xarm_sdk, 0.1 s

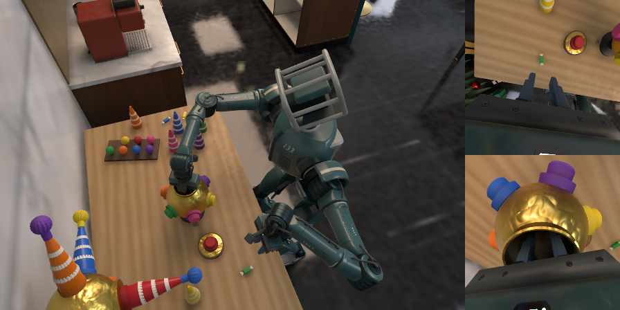R 517 3 169, 0 1 -100, -87 50 0, 29. L 334 338 268, 24 -1 -97, -1 -100 1, 29. Base. Camera 530 688 1334, -17 -56 -81, -95 30 -1
right.set_servo_cartesian([517.3, 3.0, 168.8, 180.0, 0.3, -119.8])
right.set_gripper_position(225)
left.set_servo_cartesian([334.1, 338.0, 267.6, 179.5, -14.1, -0.4])
left.set_gripper_position(225)
base.move(0.0, 0.0, 0.0)

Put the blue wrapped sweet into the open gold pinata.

right.set_servo_cartesian([517.3, 3.0, 214.8, 180.1, 0.4, -119.9])
left.set_servo_cartesian([333.9, 338.0, 267.6, 179.5, -14.1, -0.4])
base.move(-0.2, 0.0, 0.0)
